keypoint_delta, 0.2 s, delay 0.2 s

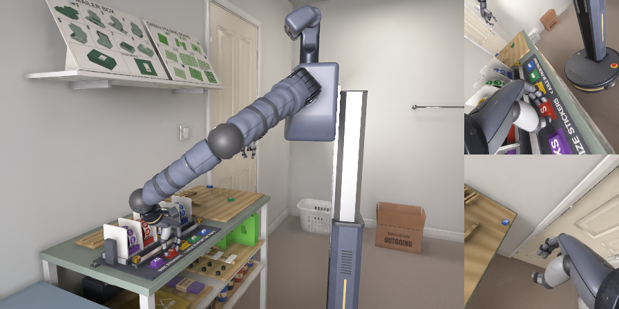R 98 299 1796, 0 100 0, -79 0 62, 35, tips 15 21 124, 23 71 125, 6 72 125, -10 40 66, -21 39 60. L -201 470 955, 0 100 1, -46 1 -89, 27, tips 15 -24 125, 24 -66 126, 6 -66 125, -10 -43 56, -22 -42 50. Base. Camera 492, 0 16 99, 100 0 0

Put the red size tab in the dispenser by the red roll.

R500500500503500498496500503t500500500i500500500m500501500r500500499l500500500 L500490500496500492504500508t500505500i500495500m500495500r500500500l500500500 B500500500
